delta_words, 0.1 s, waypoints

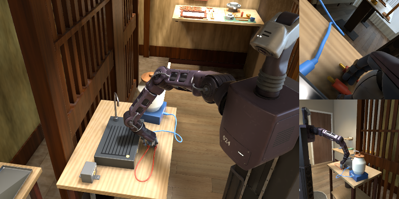R 16 962 993, -4 100 4, 100 4 -3, 24, tips 12 21 104, 19 58 105, 5 57 105, -8 34 55, -18 33 50. Base. Camera 980, 1 57 82, 100 -2 0

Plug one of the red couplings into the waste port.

R left 1 down 6 tipaway 0 open 1t500500500i500500500m500501500r500500499l501500499 B500500500
